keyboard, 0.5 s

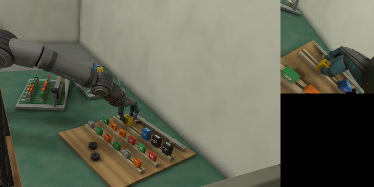R 13 541 1010, 12 99 10, 76 -16 63, 18, tips 13 23 104, 20 53 105, 5 54 105. Base. Camera 590, 4 39 92, 99 -11 0

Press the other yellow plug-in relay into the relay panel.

> a2 r29 w7 x15
